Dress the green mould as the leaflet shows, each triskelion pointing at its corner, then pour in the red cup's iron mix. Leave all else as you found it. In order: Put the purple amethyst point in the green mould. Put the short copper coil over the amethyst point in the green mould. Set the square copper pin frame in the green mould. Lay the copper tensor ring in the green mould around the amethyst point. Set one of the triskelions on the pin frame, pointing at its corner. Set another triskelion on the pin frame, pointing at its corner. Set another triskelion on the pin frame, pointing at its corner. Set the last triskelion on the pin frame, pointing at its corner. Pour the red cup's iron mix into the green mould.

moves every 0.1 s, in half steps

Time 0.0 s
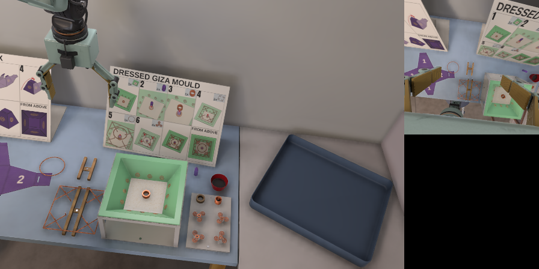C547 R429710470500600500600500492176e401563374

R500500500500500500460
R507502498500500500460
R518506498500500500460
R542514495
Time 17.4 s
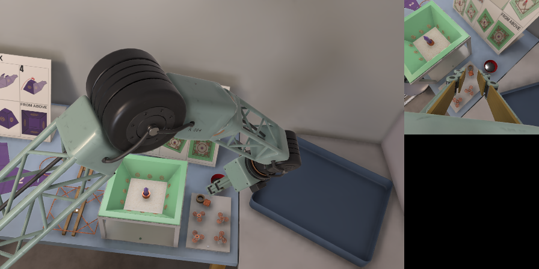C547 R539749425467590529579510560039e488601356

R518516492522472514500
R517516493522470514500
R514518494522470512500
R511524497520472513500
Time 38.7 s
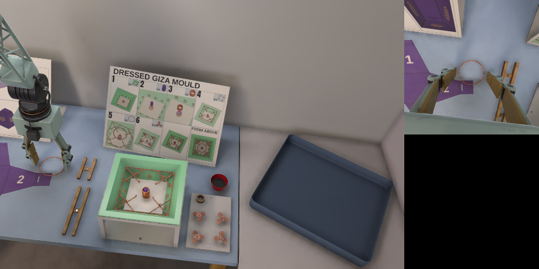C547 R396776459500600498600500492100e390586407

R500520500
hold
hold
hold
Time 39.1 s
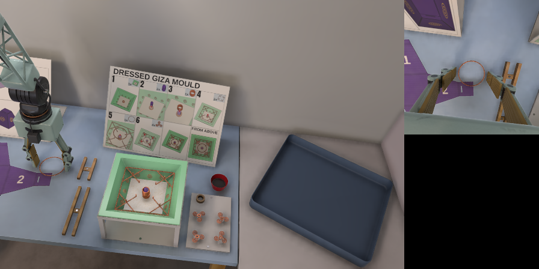C547 R396778459500600499600500492100e390587408

R500500500501500499485
hold
hold
hold
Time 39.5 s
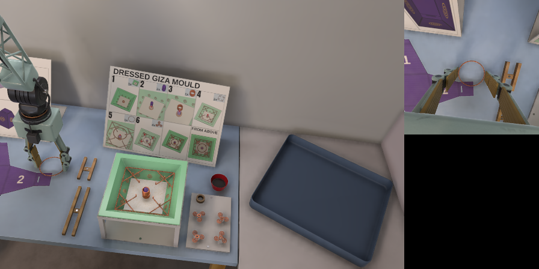C547 R396778459501600499600499492087e390587408

hold
R500502500500500500497
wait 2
R500490500
R501478499
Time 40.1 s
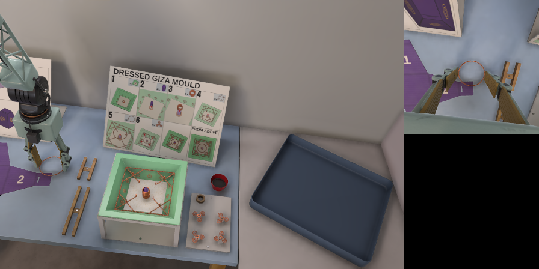C547 R396776459500600499600499492087e390587408

R506466497
R517460493
R539448484
R560436473
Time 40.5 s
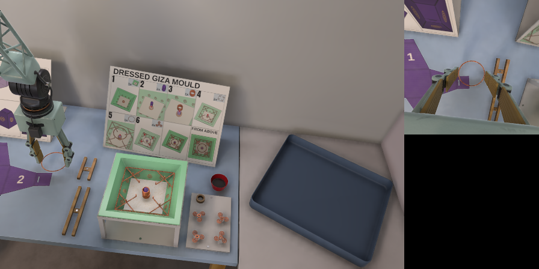C547 R401767456501600500600499492087e392581401

R573430467
R579426466
R580424465
R582426463
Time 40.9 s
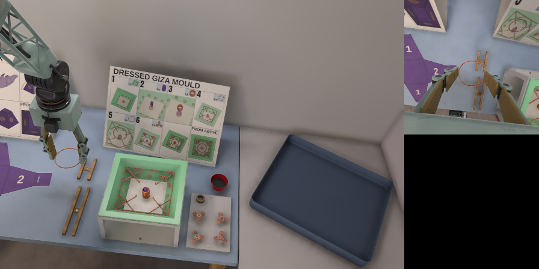C547 R417751449500600501600500492087e400571386

R587434463
R593444460
R598458457
R603472455
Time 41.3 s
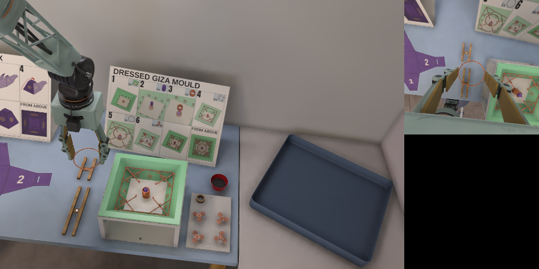C547 R437740441499600500600501492087e408564373

R607484454
R608494452
R609500453498500496500
R608502455
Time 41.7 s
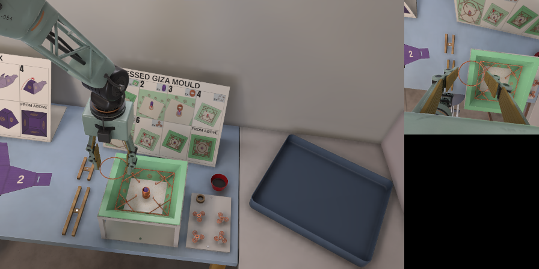C547 R459739431499600501600501492087e419564366

R607502454
R604504454
R590512460498500496500
R571522470
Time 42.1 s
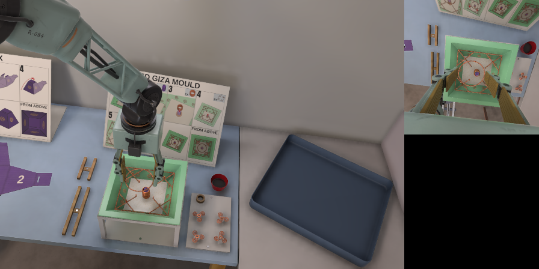C547 R479740423499600501600501492087e431565362

R540528482
R517526493
R503516500
R500506500
